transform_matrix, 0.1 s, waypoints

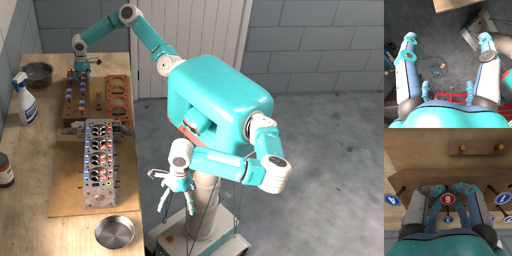R 240 -718 103, 2 0 -100, 98 20 2, 22, tips 0 -17 123, 18 0 123, 0 19 123, -18 0 123. L 460 277 311, 0 0 -100, 0 -100 0, 126, tips 0 73 123, 73 0 123, 0 -73 123, -73 0 123. Base. Camera 1070 911 1441, -52 -52 -68, -75 66 8
right matrix: -0.202 0.979 0.015 0.240 0.979 0.202 0.003 -0.718 0.000 0.015 -1.000 0.103; gripper: 0.022; thumb: 0.000 -0.017 0.123; index: 0.018 0.000 0.123; middle: 0.000 0.019 0.123; ring: -0.018 0.000 0.123
left matrix: 1.000 0.001 -0.002 0.460 0.001 -1.000 -0.001 0.277 -0.002 0.001 -1.000 0.311; gripper: 0.126; thumb: 0.000 0.073 0.123; index: 0.073 0.000 0.123; middle: 0.000 -0.073 0.123; ring: -0.073 0.000 0.123
base: 0.000 0.000 0.000

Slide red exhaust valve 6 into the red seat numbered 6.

right matrix: -0.201 0.979 0.009 0.240 0.979 0.201 0.011 -0.718 0.009 0.011 -1.000 0.103; gripper: 0.013; thumb: 0.000 -0.012 0.123; index: 0.012 0.000 0.123; middle: 0.000 0.014 0.123; ring: -0.013 0.000 0.123
left matrix: 1.000 0.001 -0.001 0.460 0.001 -1.000 -0.001 0.278 -0.001 0.001 -1.000 0.311
base: 0.001 0.000 0.000
